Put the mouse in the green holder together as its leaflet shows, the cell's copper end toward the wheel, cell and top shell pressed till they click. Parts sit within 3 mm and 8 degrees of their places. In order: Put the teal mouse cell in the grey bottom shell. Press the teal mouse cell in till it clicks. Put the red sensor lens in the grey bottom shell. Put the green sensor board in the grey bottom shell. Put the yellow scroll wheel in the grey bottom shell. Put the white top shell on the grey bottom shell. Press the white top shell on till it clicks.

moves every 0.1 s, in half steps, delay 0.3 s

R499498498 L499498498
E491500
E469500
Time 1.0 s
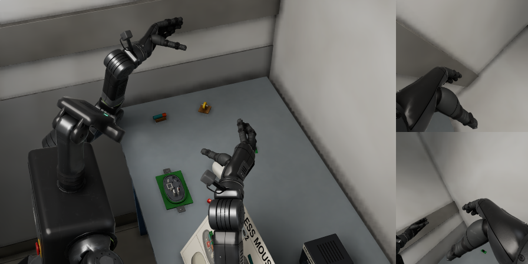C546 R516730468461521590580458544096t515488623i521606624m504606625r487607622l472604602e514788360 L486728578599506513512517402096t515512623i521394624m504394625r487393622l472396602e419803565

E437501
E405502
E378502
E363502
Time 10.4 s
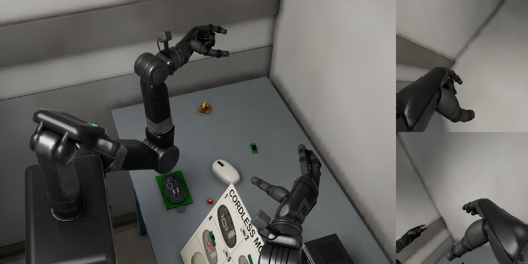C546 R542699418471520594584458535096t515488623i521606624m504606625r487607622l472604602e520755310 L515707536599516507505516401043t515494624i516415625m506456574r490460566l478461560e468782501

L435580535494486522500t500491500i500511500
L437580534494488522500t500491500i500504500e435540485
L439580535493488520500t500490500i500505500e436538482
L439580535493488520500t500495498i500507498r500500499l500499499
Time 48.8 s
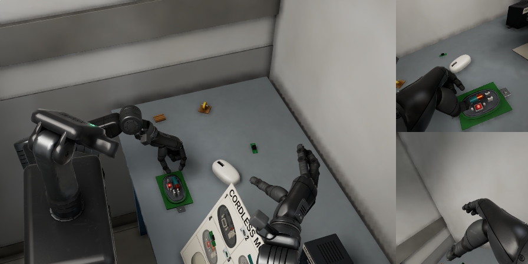C546 R541699418471520594584458535096t515488623i521606624m504606625r487607622l472604602e520755310 L483807512512594468406501467014t515473624i515433626m506456574r490460566l479461559e381778506

hold
hold
hold
hold
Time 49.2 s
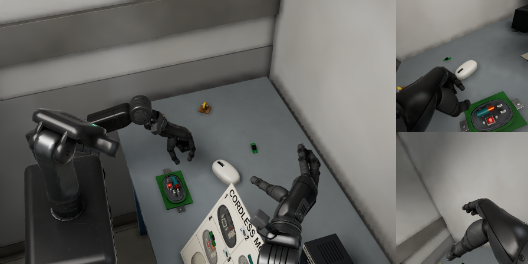C546 R541699419471520594584458535096t515488623i521606624m504606625r487607622l472604602e520755310 L488804516512594468406500467014t515473624i515433626m506456574r490460566l479461559e384777509

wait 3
L513494507
L527488517500502500500
L549480535
L565474549499504498500
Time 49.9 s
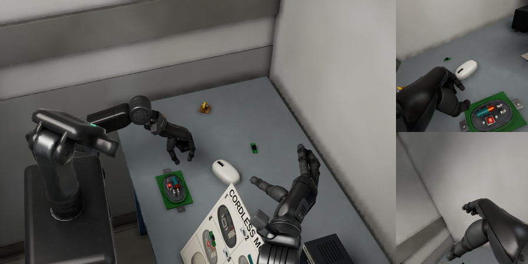C546 R541699419471520594584458535096t515488623i521606624m504606625r487607622l472604602e520755310 L487804516512594468406501467014t515473624i515433626m506456574r490460566l479461559e384777509

L579474557499504498500
L582480560499506498500
L584486564
L584490564499504498500
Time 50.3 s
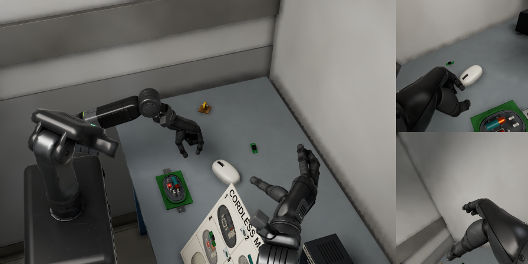C546 R541699419471520594584458535096t515488623i521606624m504606625r487607622l472604602e520755310 L498801524512594467405501469014t515473624i515433626m506456574r490460566l479461559e397772520

L584496564499504498500
L585504565499504498500
L586510563499504498500
L584516559499506498500
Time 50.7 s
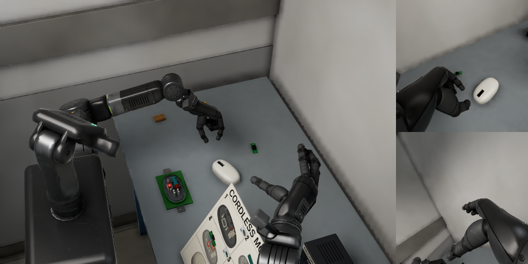C546 R541699419471520594584458535096t515488623i521606624m504606625r487607622l472604602e520755310 L513799535511593466404501472014t515473624i515433626m506456574r490460566l479461559e410767527

L580522555501506497500
L572524550
L558520537502502499500
L539514522502502499500
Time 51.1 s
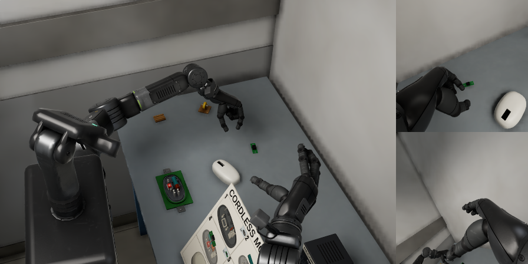C546 R542699419471520594584458535096t515488623i521606624m504606625r487607622l472604602e520755310 L530800549510593464403501476014t515473624i515433626m506456574r490460566l479461559e433768528

L518508508
hold
hold
hold
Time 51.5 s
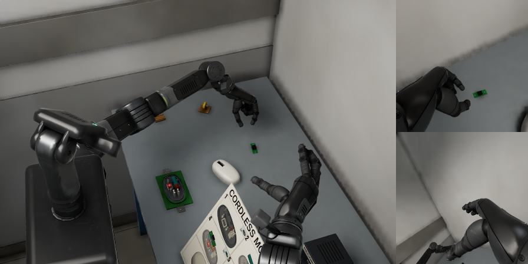C546 R542699419471520594584458535096t515488623i521606624m504606625r487607622l472604602e520755310 L542805558510592463402501478014t515473624i515433626m506456574r490460566l479461559e453764524

hold
hold
hold
L498496496
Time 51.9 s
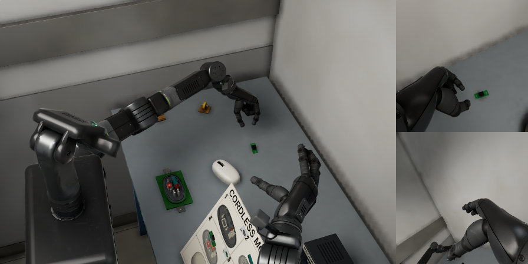C546 R542699419471520594584458535096t515488623i521606624m504606625r487607622l472604602e520755310 L543805558510593464402502478014t515473624i515433626m506456574r490460566l479461559e454764524

hold
L498494496
L498496496
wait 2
L502504492500502500500
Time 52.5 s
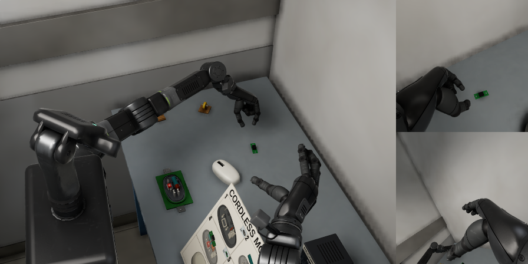C546 R542699419471520594584458535096t515488623i521606624m504606625r487607622l472604602e520755310 L543805558510593464402502478014t515473624i515433626m506456574r490460566l479461559e454764524

L507512483
L513524470500504500500
L516534462500504500500
L517540456500504500500
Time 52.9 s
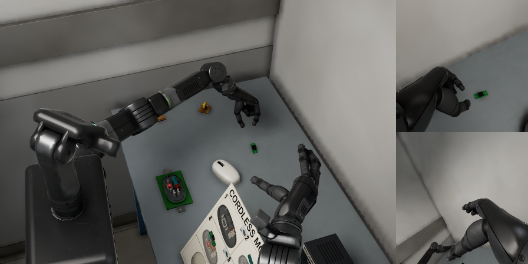C546 R542699419471520594584458535096t515488623i521606624m504606625r487607622l472604602e520755310 L543807557510593464402502479014t515473624i515433626m506456574r490460566l479461559e454765523

L517542459500504500500
L512536471
L507530480500502500500
L502524492
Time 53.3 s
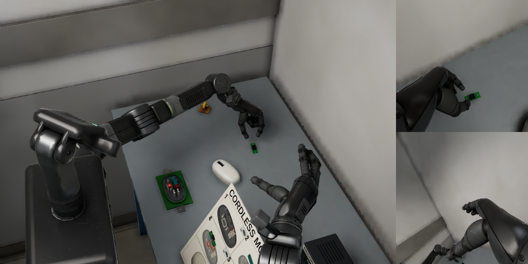C546 R542699419471520594584458535096t515488623i521606624m504606625r487607622l472604602e520755310 L547815549508593463402501482014t515473624i515433626m506456574r490460566l479461559e456769520

L500520496
L499512498
L499506498
L499502498
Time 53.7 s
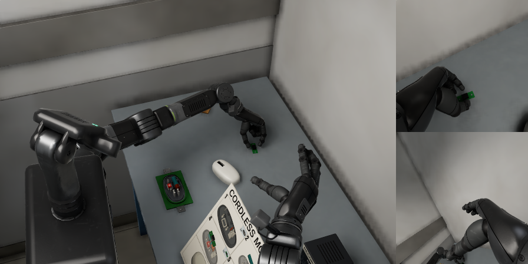C546 R542699419471520594584458535096t515488623i521606624m504606625r487607622l472604602e520755310 L548821547508593463402501483014t515473624i515433626m506456574r490460566l479461559e457771518

hold
hold
Lt500497500i500503500
L499498498500498500500t500495500i500505500
Li500505500
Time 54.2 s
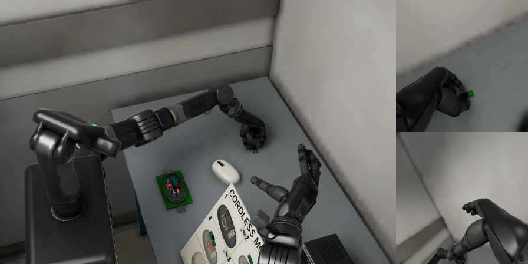C546 R542699419471520594584458535096t515488623i521606624m504606625r487607622l472604602e520755310 L548822547508593463402501483014t515474624i515433626m506456574r490460566l479461559e458771518

Lt499495500i500506500
Lt499496500i500506500
Lt499496500i501506500
Lt499495500i501506500
Lt499499499i500503499
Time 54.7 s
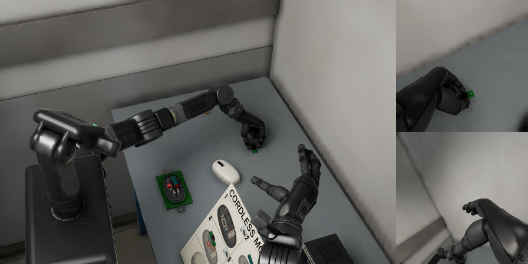C546 R542699419471520594584458535096t515488623i521606624m504606625r487607622l472604602e520755310 L548822547508593463402501482006t516469624i515440626m506456574r490460566l479461559e458771518

Lt499497498i500504498m500500499r500500499l500500499
Lm500500497r500500498l500500498
Lt500496499r500500497
Lm500500497l500500498
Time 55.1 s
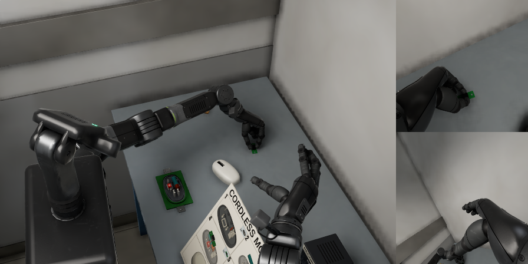C546 R542699419471520594584458535096t515488623i521606624m504606625r487607622l472604602e520755310 L548822547508593463402501482003t516467625i516443626m506456574r490460566l479461559e458771518

hold
Lr499499499
hold
L497498499
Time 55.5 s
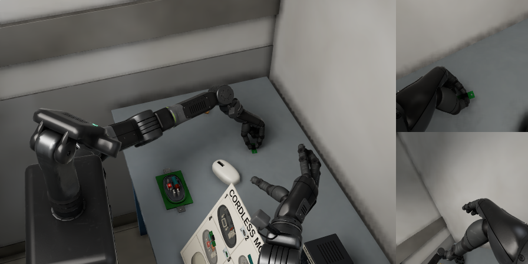C546 R542699419471520594584458535096t515488623i521606624m504606625r487607622l472604602e520755310 L548822547508593463402501482003t516467624i516444625m507456571r491460563l479461557e458772518

hold
hold
hold
L499490498500498500500
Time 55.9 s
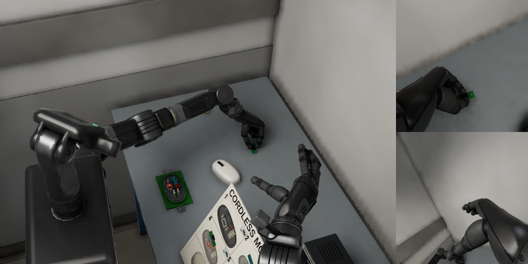C546 R542699419471520594584458535096t515488623i521606624m504606625r487607622l472604602e520755310 L548822547508593463402501482002t516467624i516443625m507456570r490459562l479461556e458772518

L499482498
L495464496
L487450493
L473442483501498497500
L453444471499496498500
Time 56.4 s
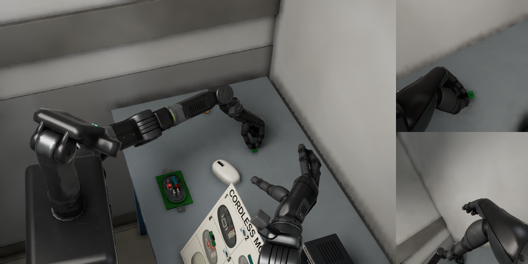C546 R542699419471520594584458535096t515488623i521606624m504606625r487607622l472604602e520755310 L548821547508593463402501481003t516467624i516443625m507456570r490459562l479461556e457772518

L432454457500494500500
L415462448500494500500
L410470442498494501500
L407474441498494501500
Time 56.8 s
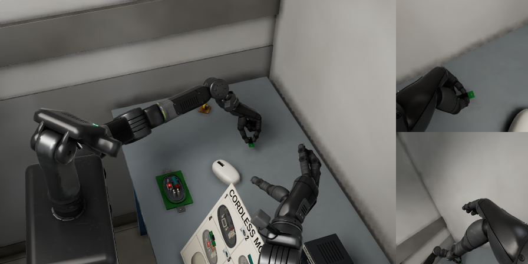C546 R542699419471520594584458535096t515488623i521606624m504606625r487607622l472604602e520755310 L543811544510593464402502479003t516467624i516443625m507456570r490459562l479461556e446773522

L409480440498494501500
L409484440498494501500
L407490441498494501500
L406494439498494501500
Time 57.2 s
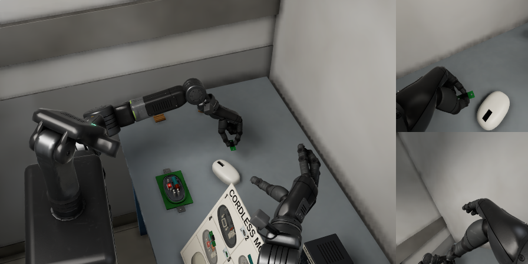C546 R542699419471520594584458535096t515488623i521606624m504606625r487607622l472604602e520755310 L523804532511593465403502474003t516467624i516443625m507456570r490459562l479461556e416771526

L407500441498494501500
L405504442498492501500
L407510446498492501500
L409516445498492501500
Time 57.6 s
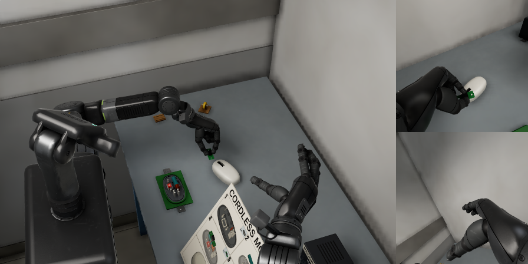C546 R541699419471520594584458535096t515488623i521606624m504606625r487607622l472604602e520755310 L507802521513593465405502470003t516467624i516443625m507456570r490459562l479461556e400768524

L416524450499494503500
L426530456499494503500
L449534469
L472536481500498500500
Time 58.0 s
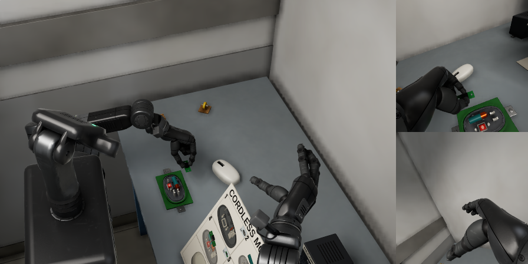C546 R541699419471520594584458535096t515488623i521606624m504606625r487607622l472604602e520755310 L486805508515593465407502464003t516467624i516443625m507456570r490459562l479461556e377775506

L489530492
L498520496
hold
L502502499
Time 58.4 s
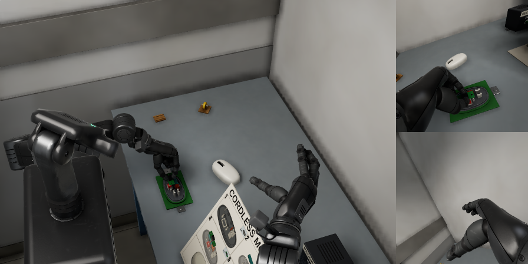C546 R541699418471520594584458535096t515488623i521606624m504606625r487607622l472604602e520755310 L477811503516593466407502462003t516467624i516443625m507456570r490459562l479461556e370776497

hold
hold
hold
hold
L503500501
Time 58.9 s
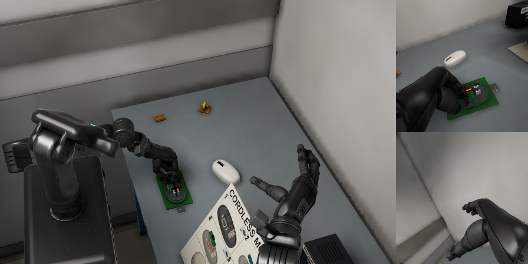C546 R541699418471520594584458535096t515488623i521606624m504606625r487607622l472604602e520755310 L476814502516593466408501462003t516467624i516443625m507456570r490459562l479461556e370776496

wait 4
L502502499
L502504499
L502506499
L502508499
L502508499
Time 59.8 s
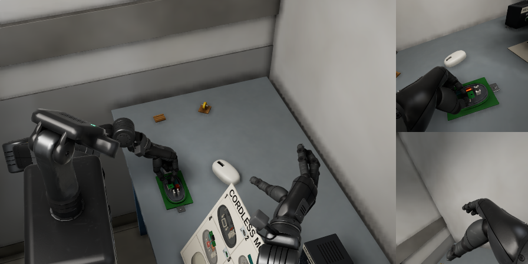C546 R541699418471520594584458535096t515488623i521606624m504606625r487607622l472604602e520755310 L477814503516593466407501462003t516467624i516443625m507456570r490459562l479461556e370776496

L502508499
hold
L500502500
hold
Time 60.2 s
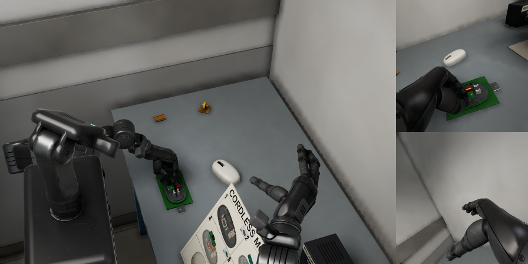C546 R541699418471520594584458535096t515488623i521606624m504606625r487607622l472604602e520755310 L477816503516593466407501462003t516467624i516443625m507456570r490459562l479461556e370777495

hold
hold
Lt501498500i500501500
Lt500501500i500501500
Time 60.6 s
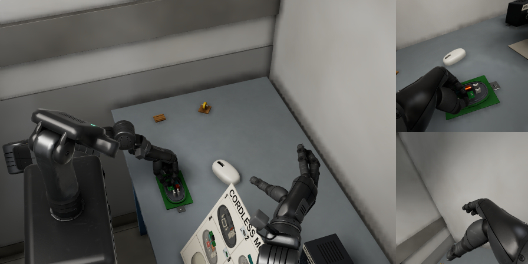C546 R541699418471520594584458535096t515488623i521606624m504606625r487607622l472604602e520755310 L476817503516593466407501462003t516467624i516443625m507456570r490459562l479461556e370777495

Li500499500
Lt500502500i500498500
Lt500502500i500497500
Lt500503500i500497500
Lt500501500i499495500m500500502r500500502l500500501
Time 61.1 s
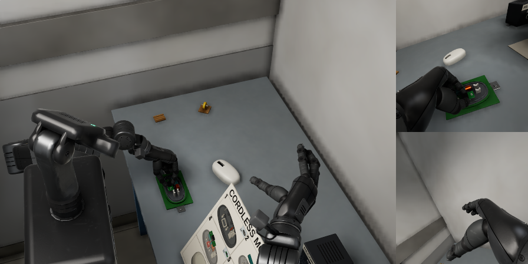C546 R541699418471520594584458535096t515488623i521606624m504606625r487607622l472604602e520755310 L476817503516593466408501462004t516468624i516443626m507456570r490459562l479461556e370777495

Ll500500502
Lm500500502r500500502
Lm500500502
L503498501i500498500r500500501l501500501
